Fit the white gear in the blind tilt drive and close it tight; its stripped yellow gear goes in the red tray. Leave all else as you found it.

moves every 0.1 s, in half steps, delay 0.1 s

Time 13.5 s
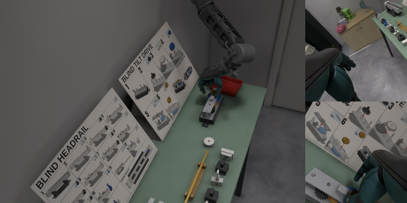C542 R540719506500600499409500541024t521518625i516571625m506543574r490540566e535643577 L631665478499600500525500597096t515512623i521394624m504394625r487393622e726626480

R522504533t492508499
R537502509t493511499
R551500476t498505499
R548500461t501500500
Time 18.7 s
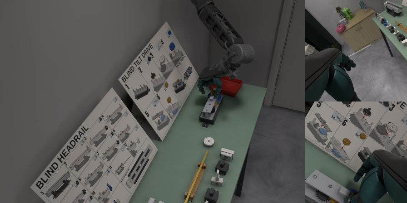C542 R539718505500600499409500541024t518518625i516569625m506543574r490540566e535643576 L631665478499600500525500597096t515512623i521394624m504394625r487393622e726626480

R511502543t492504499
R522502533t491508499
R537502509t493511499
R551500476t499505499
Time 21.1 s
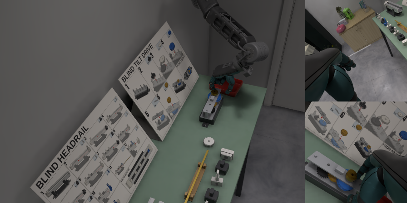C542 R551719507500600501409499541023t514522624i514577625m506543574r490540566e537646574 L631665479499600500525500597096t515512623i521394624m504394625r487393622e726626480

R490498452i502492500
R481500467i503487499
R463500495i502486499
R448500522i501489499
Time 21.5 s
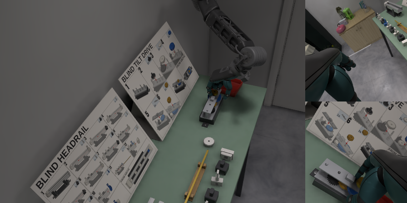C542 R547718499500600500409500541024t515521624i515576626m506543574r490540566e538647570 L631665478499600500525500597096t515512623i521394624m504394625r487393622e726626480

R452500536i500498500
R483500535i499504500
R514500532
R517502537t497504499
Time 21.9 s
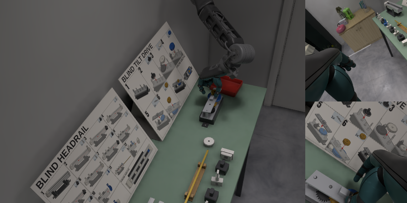C542 R539718505500600499409500541023t518518625i516569625m506543574r490540566e535643576 L631665478499600500525500597096t515512623i521394624m504394625r487393622e726626480

R511502543t492504499
R521502532t491508499e497494509
R533500510t496510499i500501500e503504491
R532500494t500503500e504506488
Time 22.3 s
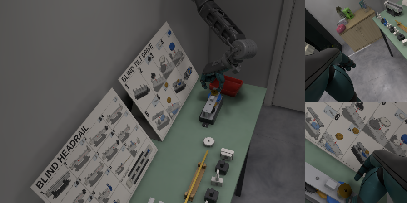C542 R543718512500600500409500541022t514520624i515572625m506543574r490540566e534642580 L631665479499600501525500597096t515512623i521394624m504394625r487393622e726626480

Rt502499500
hold
hold
hold
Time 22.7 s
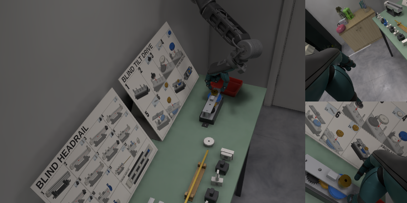C542 R547718511500600500409500541021t514522624i515572625m506543574r490540566e534643579 L631665479499600500525500597096t515512623i521394624m504394625r487393622e726626480

hold
R493500478500516500500
R485502459500530500500t501505500i500495500
R492500467500536500500t501510500i500489500
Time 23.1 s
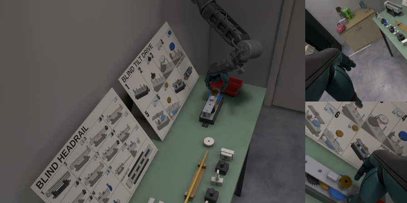C542 R546718510500600500411500545021t514522624i515572625m506543574r490540566e535643577 L631665479499600501525500597096t515512623i521394624m504394625r487393622e726626480

R498500489500534500500t501501500i500499500
R499502503500522500500t500504499i500496499m500500498r500500499
Rt500508497i501491497m500500497r500500497
Rt501512497i502488497m500500497
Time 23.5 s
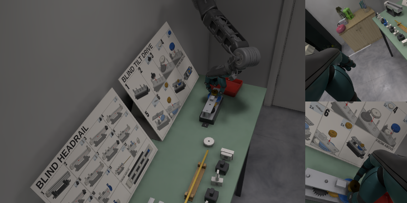C542 R545719506500600500423500564014t515527624i515568625m506543574r490540566e538647571 L631665478499600500525500597096t515512623i521394624m504394625r487393622e726626480

R500500500500498500500m500500497r500500497
R500498500500484500500t501509498m500500497r500500497
R500498500500468500500t501504500i500495499m500500497
R500498500500462500500t501503500i499496499m500500497r500500497
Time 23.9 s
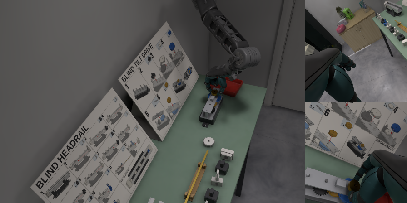C542 R545719506500600500421500561011t515529623i516566625m506544570r490540562e538647572 L631665478499600500525500597096t515512623i521394624m504394625r487393622e726626480

R500498500500462500500m500500497r500501497
R502498499500462500500t501506499i500495499m500500497
R500498500500462500500m500501498r500501499
R500498500500462500500r500501499
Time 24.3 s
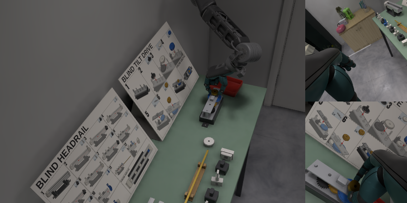C542 R545718506500600500407500536012t515528624i515567625m506544566r490541558e535644576 L631665478499600500525500597096t515512623i521394624m504394625r487393622e726626480

R500498500500462500500i501494499r500501500
R500498500500460500500
R500494500500464500500
R500486500500478500500
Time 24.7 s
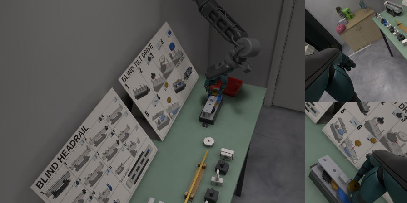C542 R545718506500600500400500507012t515529624i515567625m506545565r490542558e533640581 L631665478499600500525500597096t515512623i521394624m504394625r487393622e726626480

R501478497e493482504
R505476489498504501500
R513482480500510500500
R530498461499520498500
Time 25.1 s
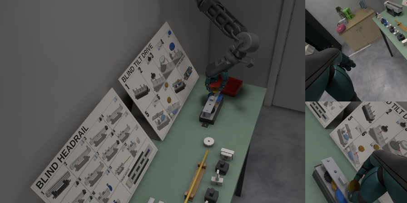C542 R545714505499600500400499499012t515528624i516567625m506545565r490542558e532637582 L631665478499600500525500597096t515512623i521394624m504394625r487393622e726626480

R541512446500526500500
R547530440500530500500
R542548444500532500500i501493499
R532564457500532500500t501508498i501492498r500500499
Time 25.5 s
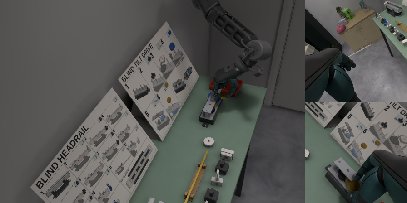C542 R553716495500600500401500516012t515528624i516567625m506545565r490542558e538646569 L631665478499600500525500597096t515512623i521394624m504394625r487393622e726626480

R523570470500530500500t501509498i501491498m500500499r500501498
R512564485500524500500t501511497i501489497e537530466
R504554495500516500500t501512497i501488497m500500498
R500538500498508501500t502514496i502487496
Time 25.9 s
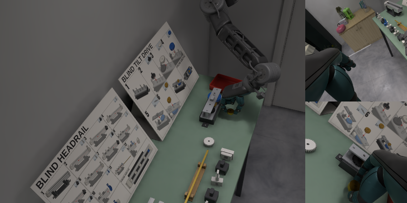C542 R559730488500600501407500537012t515529624i516566625m506545564r490543556e549656557 L631665478499600500525500597096t515512623i521394624m504394625r487393622e726626480

R500524500t501510497i501490497
R500512500t500503499i500497499m500500501
R500504500500500500500t500499500i500501500
Rt500497500i500503500
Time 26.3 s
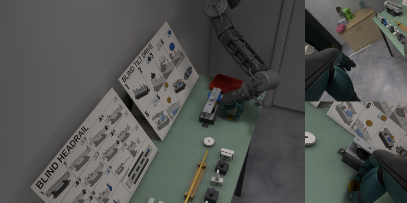C542 R558736488500600500409500541012t515528624i515566625m506545563r490543556e551658556 L631665478499600500525500597096t515512623i521394624m504394625r487393622e726626480

Rt500495500i500505500
Ri500504500
Rt500496500i500502500m500499503r500499503
R499498498i500501500m500500506r500498506
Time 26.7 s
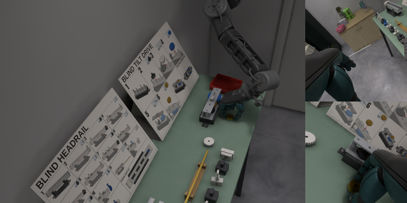C542 R559737488500600500409500541019t515524624i515571625m506545564r490543556e551658556 L631665478499600500525500597096t515512623i521394624m504394625r487393622e726626480

R500484500m500499507r500497507
R498464501m500500506r500499505
R493438504m500500504r500500504
R485418510t501504500i500496500m500500503r500500503
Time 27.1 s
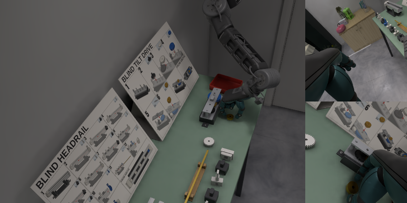C542 R558731488500600500409500541021t515522624i515572625m506543572r490540564e549656558 L631665478499600500525500597096t515512623i521394624m504394625r487393622e726626480

R467412522e458456527
R450422533t500504500i500496500
R440448540t500501500i500499500
R443480540t500504499i500495499m500500498r500500498
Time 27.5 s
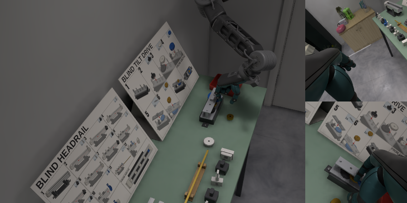C542 R552715492499600500409500541015t515526624i515569625m506543574r490540566e542649563 L631665478499600500525500597096t515512623i521394624m504394625r487393622e726626480

R456514531t500500501i500499500m500501500r500500499
R472534519t500504499i500495499m500500499r500500499
R487536509t500499500i500500501m500500501r500500501
R495526503t500505499i500495499m500500499r500500499
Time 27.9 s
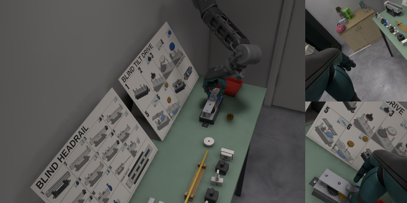C542 R542716499500600500409500541012t515527624i515566625m506544573r490540565e537645571 L631665478499600500525500597096t515512623i521394624m504394625r487393622e726626480

R498514501t500502501i500498501m500500501r500500501
R500506500i500497500
Rt500502501i500497501
Rt499504500i500495500
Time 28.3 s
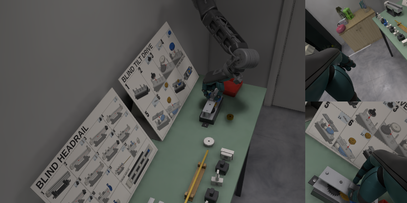C542 R541720499500600500409500541008t515531624i516563625m507543574r490540566e538647571 L631665478499600500525500597096t515512623i521394624m504394625r487393622e726626480

Rt499505500i500495500
Rt500505500i501494500
Rt501503499i501496499
Rt501507497i501492497m500500498r500500497
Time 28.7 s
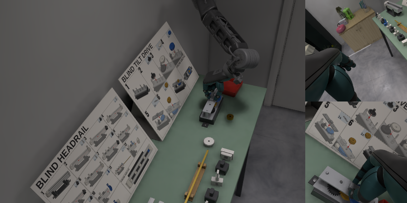C542 R541720499500600500409500541003t515533625i516559626m506543574r490540566e538647571 L631665478499600500525500597096t515512623i521394624m504394625r487393622e726626480

Rt501509497i501491496m500500497
Rt501510497i502490497m500500497r500500497
R500498500m500500497r500500497
R500488500i501491497m500500497
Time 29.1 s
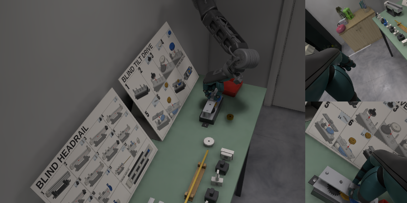C542 R541720499500600500409500541002t515534624i516558625m507544571r490540563e538647571 L631665478499600500525500597096t515512623i521394624m504394625r487393622e726626480

R500476500m500500497r500500497
R501470497
R501472494m500500497r500501497
R511480483
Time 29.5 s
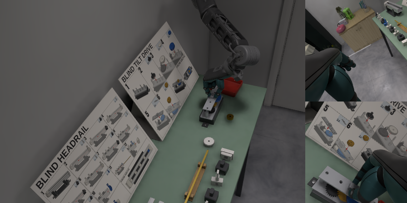C542 R542716499500600500409500541002t515534624i516558625m507544568r490540560e537645572 L631665478499600500525500597096t515512623i521394624m504394625r487393622e726626480

R521488467
R536498445m500500497r500501498e524512446
R545506430
R549514422
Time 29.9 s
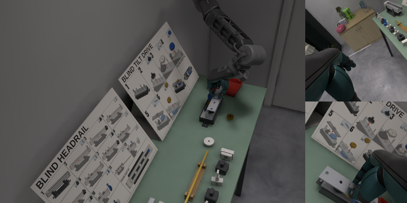C542 R546713492500600500409500541002t515534624i516558625m507544565r490542557e540647565 L631665478499600500525500597096t515512623i521394624m504394625r487393622e726626480

R551524421m500501499r500501499
R549534422
R545542427
R539550439
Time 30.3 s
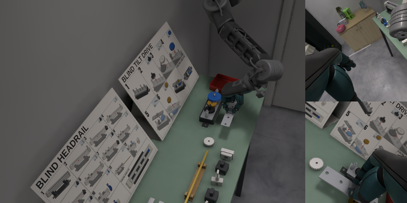C542 R556718475500600500409500541003t515534624i516558625m507545563r490543556e552652548 L631665478499600500525500597096t515512623i521394624m504394625r487393622e726626480

R531558453
R521558470
R511550483
R503536493e518504491
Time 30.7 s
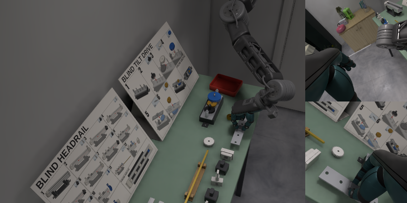C542 R563730464500600500409500541003t515534624i516558625m507545563r490543555e565656538 L631665478499600500525500597096t515512623i521394624m504394625r487393622e726626480

R500524500t500507498i501493498
R498512501t500502499i500498499
Rt500499500i500501500
Rt500497500i499503500
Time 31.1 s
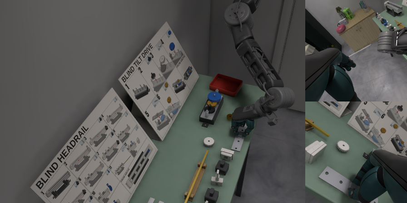C542 R564736464500600500409500541003t515533624i516558626m507545563r490543555e568657536 L631665478499600500525500597096t515512623i521394624m504394625r487393622e726626480

Rt500495500i499505500
Rt500494500i499507500m500498503r500498504
Rt500497500i500505500m500497505r500499505
R500498500m500500506r500500507
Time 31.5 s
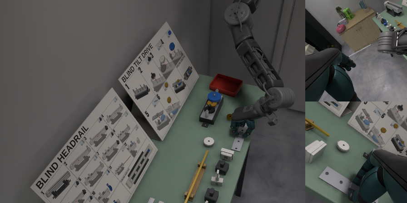C542 R564736464500600500409500541011t515528624i515564626m507544564r490542556e568657537 L631665478499600500525500597096t515512623i521394624m504394625r487393622e726626480

R500488500t500501500m500500504r500499506
R498476501t500495500i500505500
R494472509t500483500i500517500m499500502r500499503
R490472521t500481500i500518500m499500502
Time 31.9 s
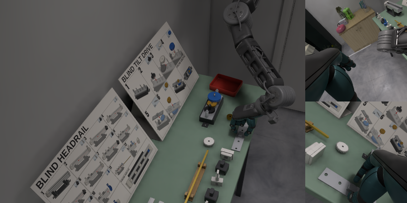C542 R564733464500600500409500541014t515527624i515567626m507543570r490541564e567657537 L631665478499600500525500597096t515512623i521394624m504394625r487393622e726626480

R481468541m500501504
R473460561
R465456574
R463458579
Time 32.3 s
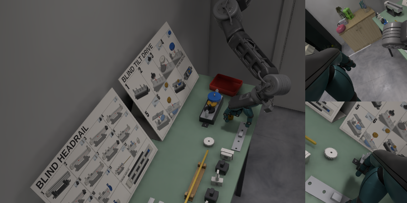C542 R560726472499600499409500541041t515508624i515585626m506544573r490541566e557655545 L631665478499600500525500597096t515512623i521394624m504394625r487393622e726626480

R463462582e436472573
R462466585e441466575
R461472583
R463482579
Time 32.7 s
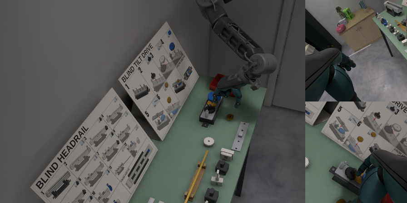C542 R552717490499600499409500541042t515508624i515585626m507544574r490541566e543650561 L631665478499600500525500597096t515512623i521394624m504394625r487393622e726626480

R471500565
R477516549
R489532527
R495542511
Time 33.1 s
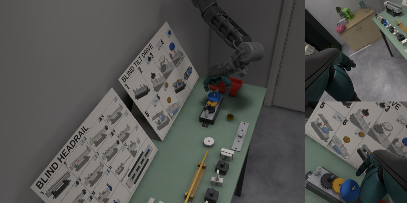C542 R545716504500600500409500541042t515508624i515585626m507544574r490541566e536645574 L631665478499600500525500597096t515512623i521394624m504394625r487393622e726626480

R499536503
R500524500t500507500i500495500
R500512500t500513500i500489500
R500506500t500512500i499489500
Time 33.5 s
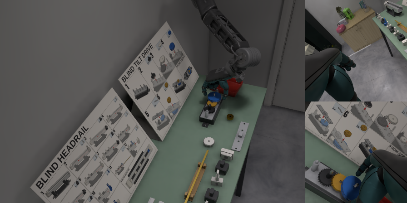C542 R545724506500600500409500541040t515509624i515584626m507544574r490541566e537647575 L631665478499600500525500597096t515512623i521394624m504394625r487393622e726626480

Rt500501500i500499500
Rt501505499i501495499m500500498r500500498
Rt501510499i502490499m500500497r500500497
Ri501490499m500500497
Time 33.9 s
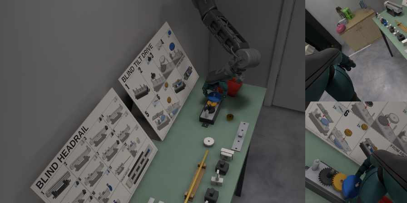C542 R545724506500600500409500541032t515515624i515580625m507544573r490541565e537647575 L631665478499600500525500597096t515512623i521394624m504394625r487393622e726626480

Rt501512499i501488499m500500497r500500497
Ri501487498m500500497r500500497
R500498500m500500497
R500488500t500512498m500500497r500501497
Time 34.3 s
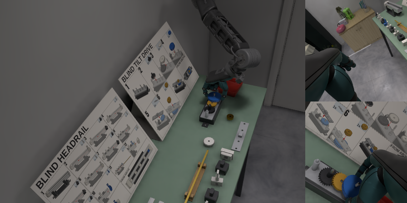C542 R545724506500600500409500541031t515515624i516579625m507544569r490541561e537647575 L631665478499600500525500597096t515512623i521394624m504394625r487393622e726626480

R500476500
R500466500m500500497r500501497
R502462499
R499460498i501488499m500500497r500501498
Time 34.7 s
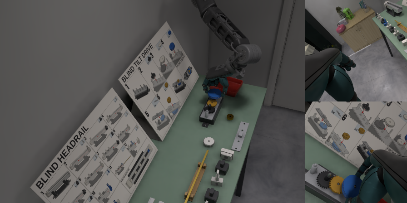C542 R545718506500600500409500541031t515515624i516579625m507544565r490542557e536645576 L631665478499600500525500597096t515512623i521394624m504394625r487393622e726626480

R502464499e491482501
R511474502
R524486503
R550498508
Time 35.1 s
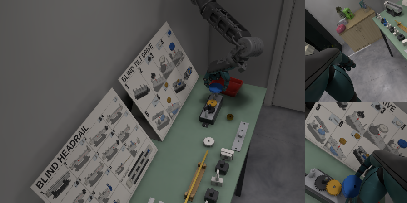C542 R546712506500600500409500541031t515515624i516579626m507544563r490543556e535643576 L631665478499600500525500597096t515512623i521394624m504394625r487393622e726626480

R574508511
R590518513
R595526514e524530467
R596534516e523520459
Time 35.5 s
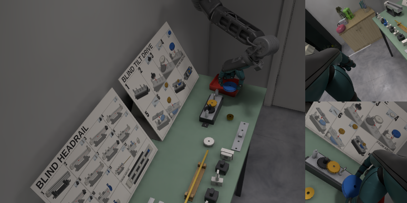C542 R563714508500600500409500541031t515515624i516579626m507544563r490543556e538648573 L631665478499600500525500597096t515512623i521394624m504394625r487393622e726626480

R591540514e525520455
R580550512e531530463
R563558509e535538472
R538560506e527532487
